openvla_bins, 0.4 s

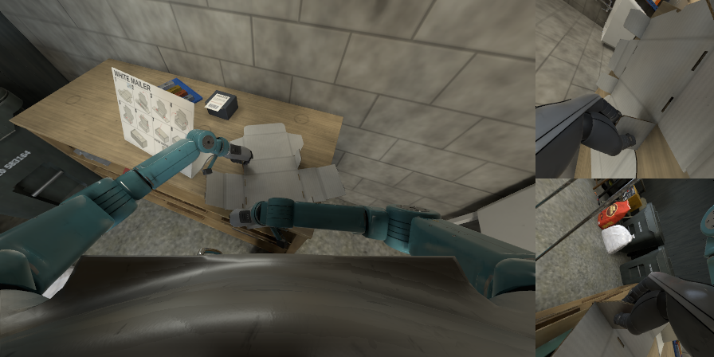R -80 131 618, -4 11 99, -99 10 -5, 0, tips 15 40 124, 20 52 124, 4 53 125. L -102 -69 734, -4 20 98, -99 9 -6, 0, tips 15 -41 124, 22 -52 126, 5 -53 125. Base. Head 0 60. Camera 640, 0 -51 -86

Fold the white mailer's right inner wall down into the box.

129 115 129 128 128 128 0 128 128 128 128 128 128 128 128 128 130 135 117 125 128 128 0 128 128 128 128 128 128 128 128 128 128 128 128 128 128
